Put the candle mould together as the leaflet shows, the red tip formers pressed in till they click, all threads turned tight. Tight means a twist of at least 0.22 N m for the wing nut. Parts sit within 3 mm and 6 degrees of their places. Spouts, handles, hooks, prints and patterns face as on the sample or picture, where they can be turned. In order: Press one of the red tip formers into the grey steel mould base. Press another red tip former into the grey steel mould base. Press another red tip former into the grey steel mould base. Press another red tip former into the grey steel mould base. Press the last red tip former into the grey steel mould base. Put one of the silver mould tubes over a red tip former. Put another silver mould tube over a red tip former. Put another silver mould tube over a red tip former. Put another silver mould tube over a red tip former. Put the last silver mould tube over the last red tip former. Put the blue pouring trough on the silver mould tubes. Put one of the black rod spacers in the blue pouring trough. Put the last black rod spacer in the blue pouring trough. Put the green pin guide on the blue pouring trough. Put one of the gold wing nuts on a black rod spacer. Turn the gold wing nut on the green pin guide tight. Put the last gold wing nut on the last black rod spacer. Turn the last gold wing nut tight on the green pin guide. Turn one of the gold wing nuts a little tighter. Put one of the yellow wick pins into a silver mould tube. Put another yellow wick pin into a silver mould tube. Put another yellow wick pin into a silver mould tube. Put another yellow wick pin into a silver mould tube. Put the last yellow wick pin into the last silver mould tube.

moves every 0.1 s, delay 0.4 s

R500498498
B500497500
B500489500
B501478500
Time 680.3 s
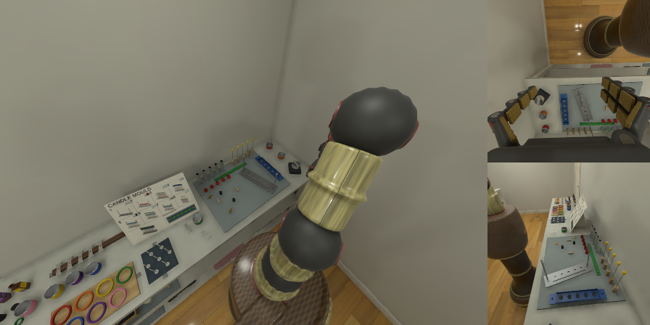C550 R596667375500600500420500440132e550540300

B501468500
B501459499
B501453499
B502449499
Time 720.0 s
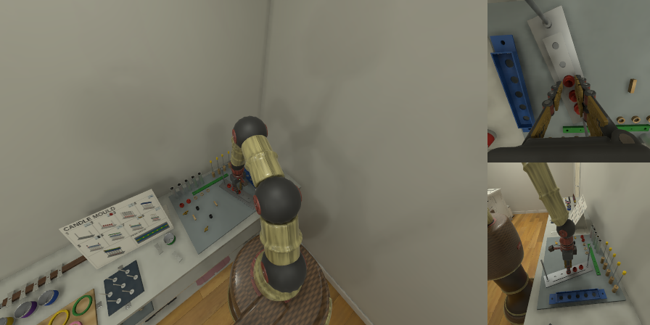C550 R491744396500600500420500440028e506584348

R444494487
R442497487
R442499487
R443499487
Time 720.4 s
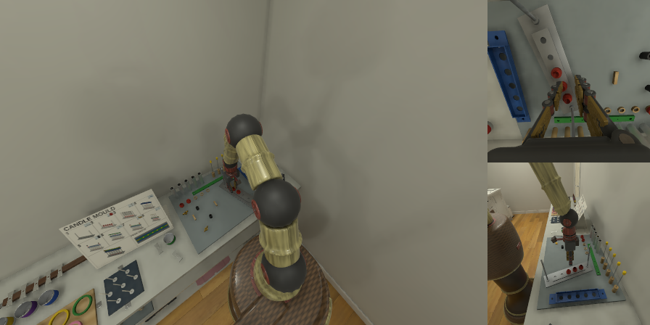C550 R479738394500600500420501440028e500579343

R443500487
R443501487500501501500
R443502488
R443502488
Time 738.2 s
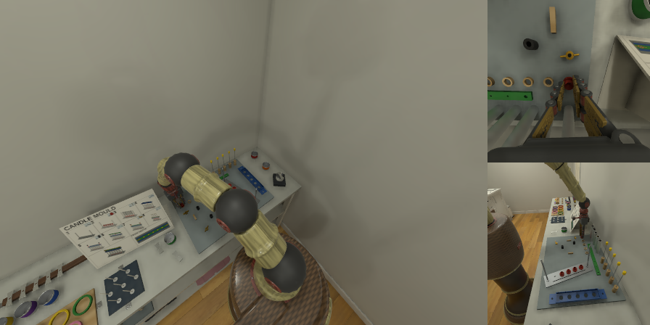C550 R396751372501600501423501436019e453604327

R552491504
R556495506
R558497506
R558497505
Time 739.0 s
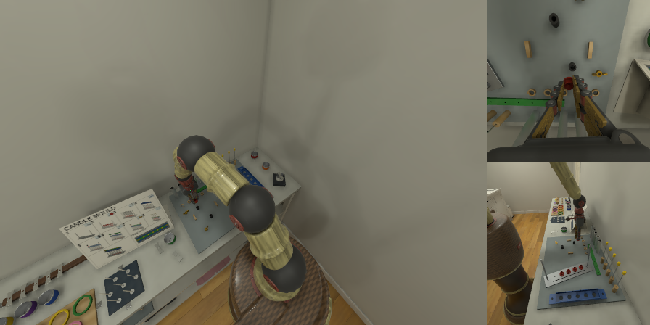C550 R423741375499600500424500435019e468587330

R558497506
R558497505500499499500
R558498505
R558497506
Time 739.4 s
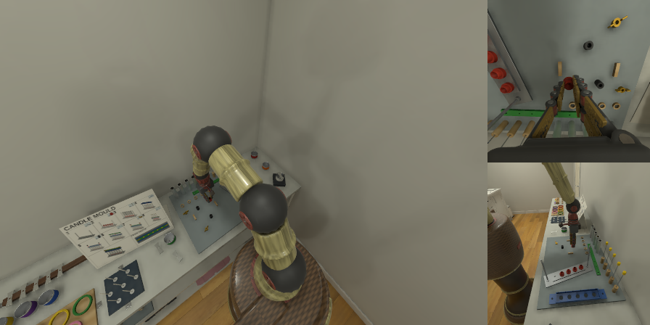C550 R447740377500600500425500434019e480581333

R558497505
R557497506
R556499506501499499500
R554501505
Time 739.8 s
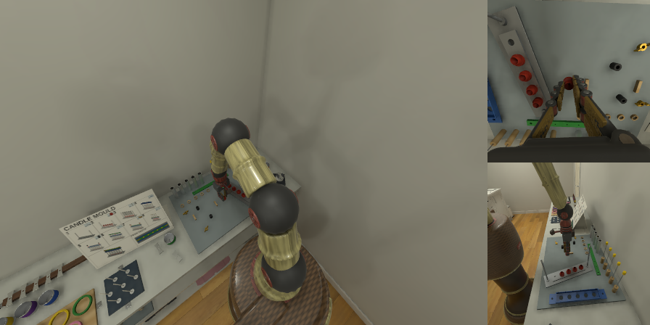C550 R470740380500600500425500434019e493578336

R545505504
R535508503
R521510501
R509509500
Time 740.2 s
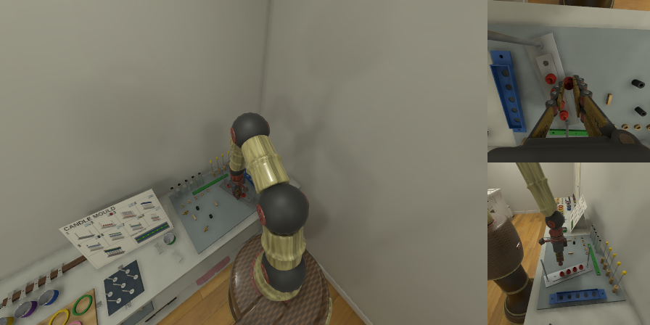C550 R493739382500600500425500433019e507575339

Re499505512
R500500499500500500500
hold
hold
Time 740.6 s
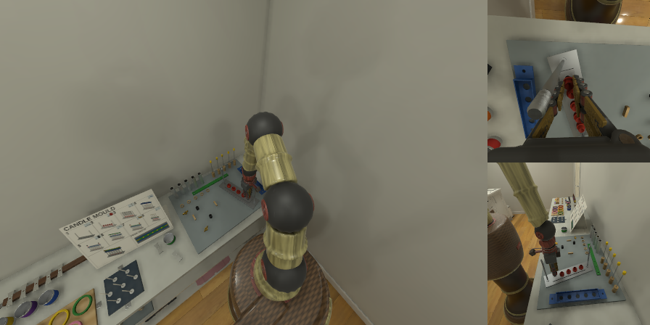C550 R508743384500600500426500433019e515578343

R500498499
hold
hold
hold
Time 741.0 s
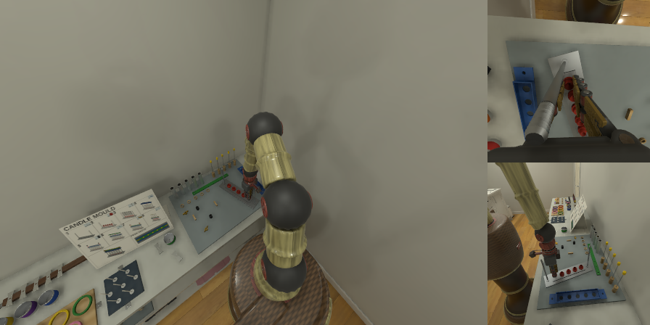C550 R509745384500600500426500433019e516578344

R499498498
R498498498
hold
hold
hold
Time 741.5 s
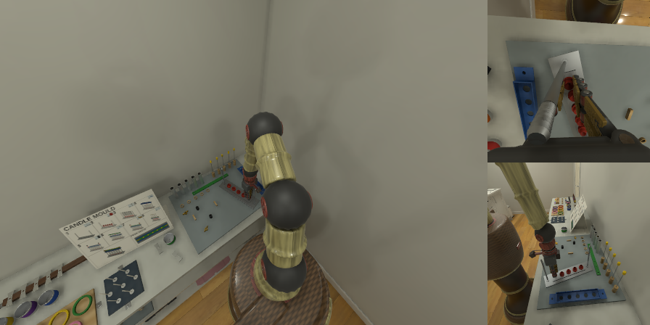C550 R509745384500600500426500433019e516578344

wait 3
R500500498
R500502498
R500503499
R500503499
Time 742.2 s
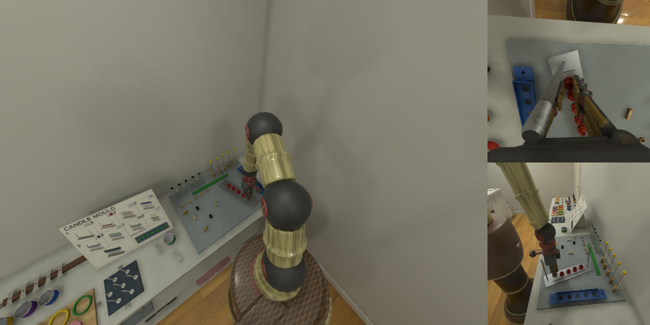C550 R508744384500600500426500433019e515578344

R500504499
R500504498
R500504499
R500505499
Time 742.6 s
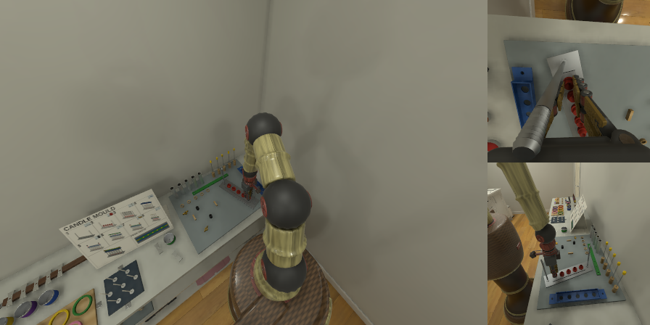C550 R508746384500600500426500433019e515579345

R500507498
R500509496
R500512495
R500516495
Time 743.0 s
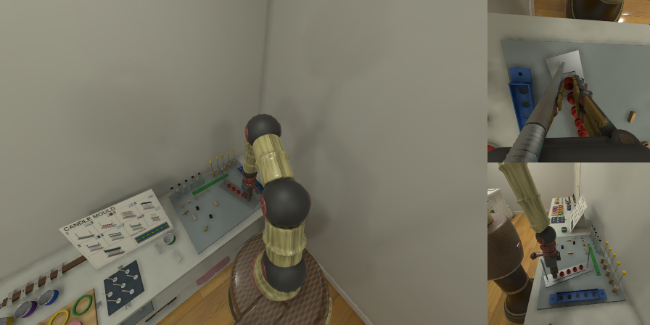C550 R508748384500600500426500433019e515581346

R501516495
hold
hold
R500509495
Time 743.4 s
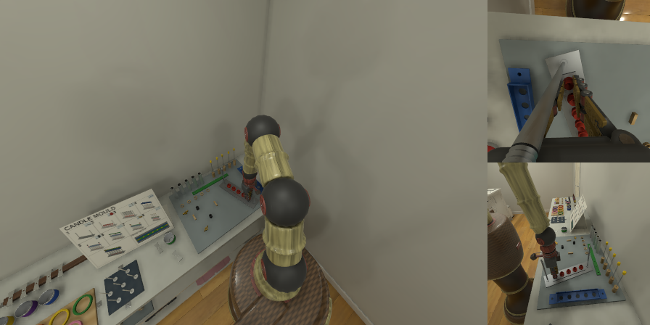C550 R508750385500600501426501433019e515583348

R500504497
R500500497
R500497498
hold
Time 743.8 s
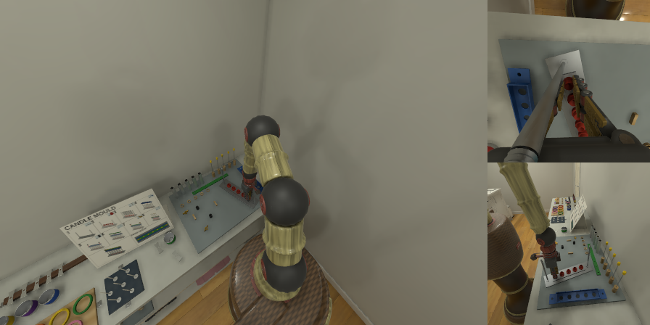C550 R508750386500600501426501433019e514583349

hold
R500497498500499500518
R500498498
hold
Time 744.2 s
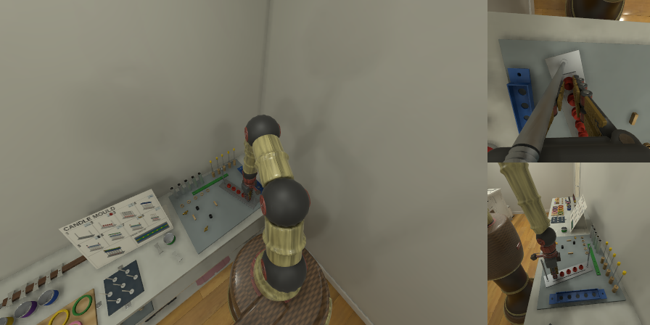C550 R508749384500600500426501433019e515582347

hold
hold
R499498499
R499494499
R500488499
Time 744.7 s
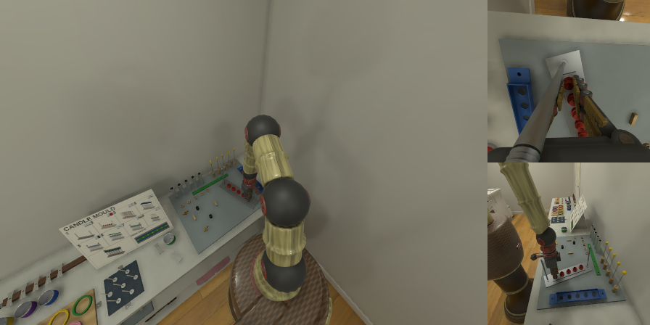C550 R508750384500600501426501433019e515582347

R500478499
R498469500
R492459502500498500500
R486452504500495500500
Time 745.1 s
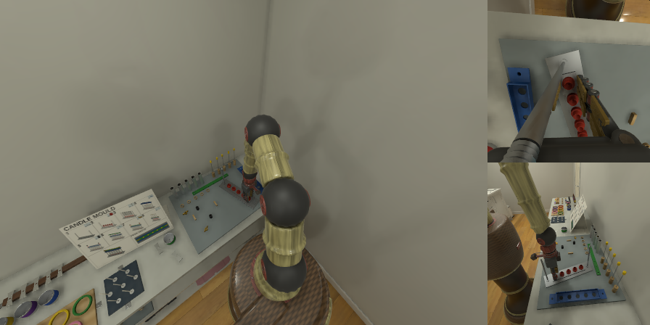C550 R508749384500600500426500433037e515582346

R477451508500492500500
R468455512499489500500
R460462515499486500500
R454469518499484500500
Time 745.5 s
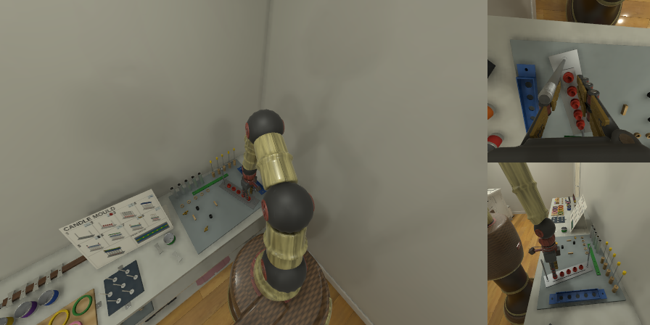C550 R507737384500600501427501432037e515573340

R451476519500483500500
R449481520500482500500
R449485519500482501500
R448488520500482501500
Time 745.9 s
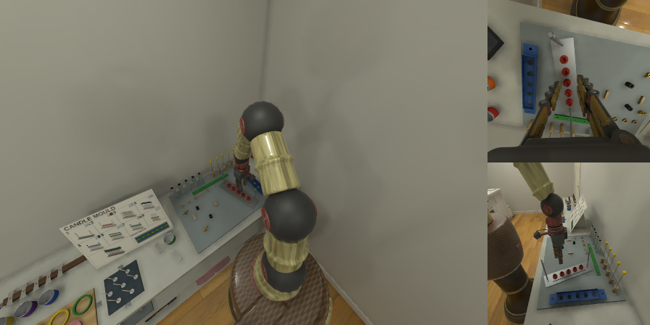C550 R495719389500600501438501422037e511563333

R448490520500481501500
R448491521500481501500
R448492520500481501500
R448494520500482501500
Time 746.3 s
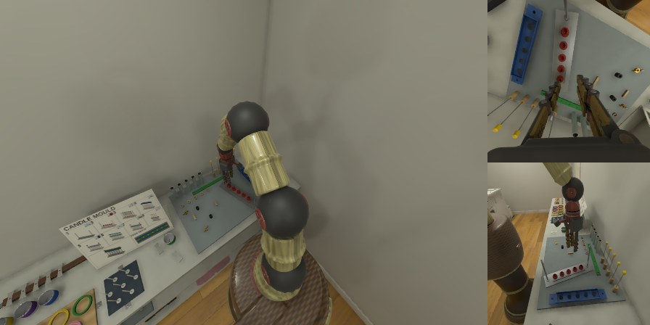C550 R474711398501600500459501409037e502564332

R448497521501482501500
R448502520501482501500
R452510519501482501500
R457518517501484501500
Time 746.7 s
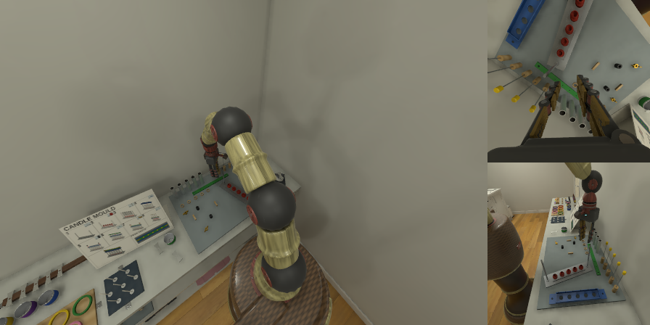C550 R453708406501600500485500401037e491570336

R470525512500489501500
R483527507500494501500
R494521503501497501500
R500513500
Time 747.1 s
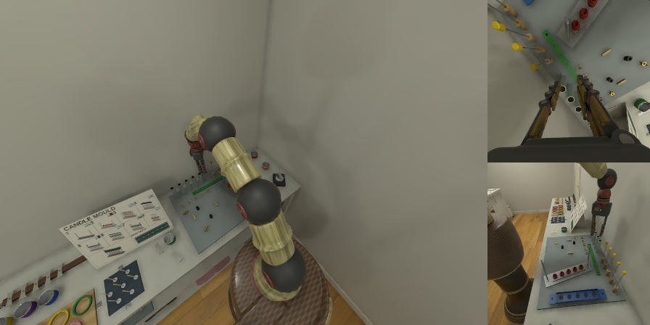C550 R431709415501600500512500401037e480581341

R502504500
hold
hold
hold
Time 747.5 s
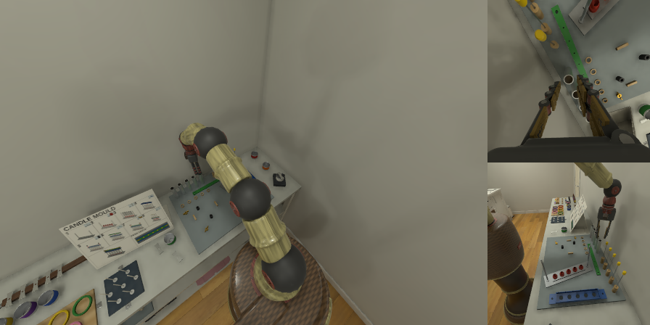C550 R422720418501600500523499403037e474593345

hold
R502499499
hold
hold
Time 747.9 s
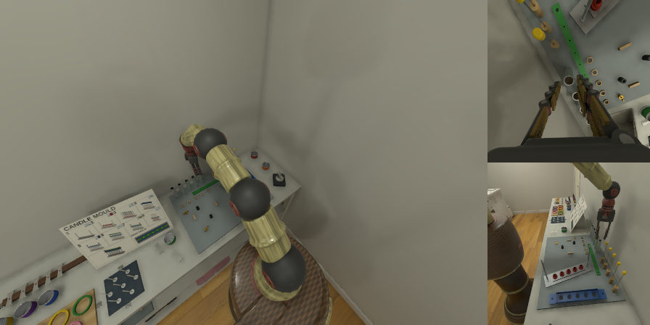C550 R422721419500600500523500403037e474594346

hold
hold
hold
hold
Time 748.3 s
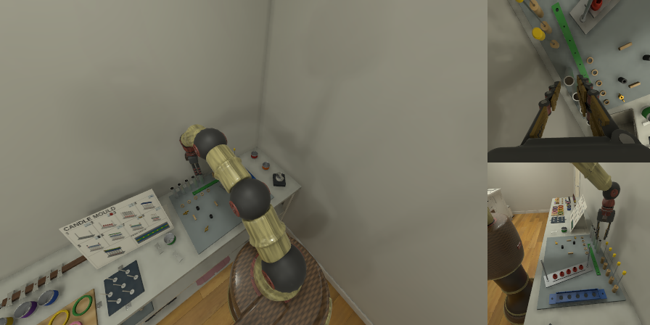C550 R422722418500600500523500403037e474594346

R503498500
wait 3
R502501499
R502505499
R503510499
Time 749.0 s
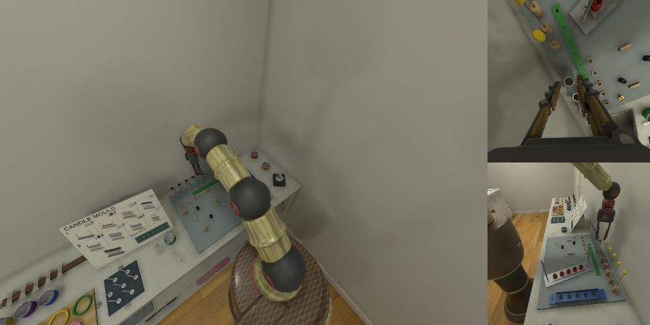C550 R422721419500600500523500403037e474594346

R503513499
R502514499
R501512500
R501509499
R502506499
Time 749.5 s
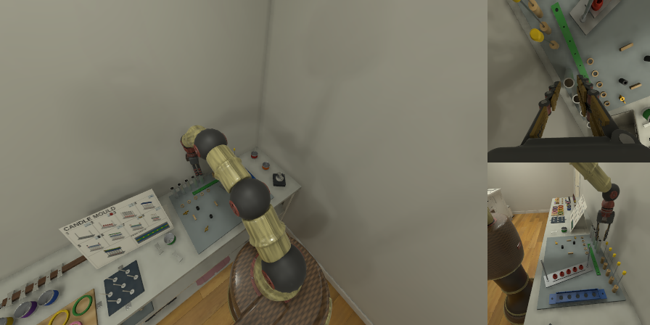C550 R423724419500600500523500403037e474596347

R502502499
hold
hold
R501499499500500500482
